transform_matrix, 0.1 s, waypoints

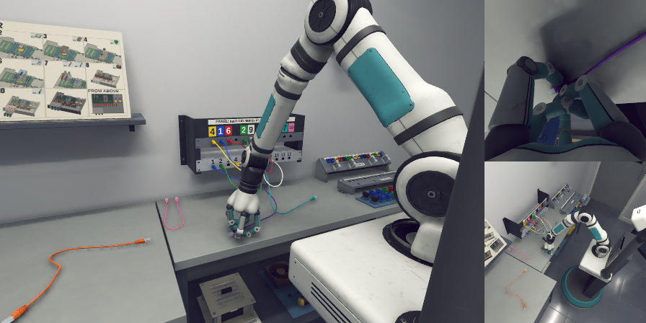R 517 159 863, 4 22 -97, -97 -21 -8, 22, tips 0 -19 133, -14 4 115, 11 15 132, -11 15 132, 21 7 90. Base. Camera -144 447 1308, 87 -40 -27, -41 -91 2
matrix: 0.221 -0.974 0.037 0.517 -0.953 -0.208 0.219 0.159 -0.206 -0.084 -0.975 0.863; gripper: 0.022; thumb: 0.000 -0.019 0.133; index: -0.014 0.004 0.115; middle: 0.011 0.015 0.132; ring: -0.011 0.015 0.132; little: 0.021 0.007 0.090
base: 0.000 0.000 0.000

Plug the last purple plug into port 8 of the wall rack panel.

matrix: 0.224 -0.974 0.034 0.517 -0.953 -0.211 0.219 0.158 -0.206 -0.082 -0.975 0.864; gripper: 0.010; thumb: 0.000 -0.006 0.138; index: -0.019 0.006 0.107; middle: 0.006 0.008 0.133; ring: -0.006 0.008 0.133; little: 0.020 0.007 0.094
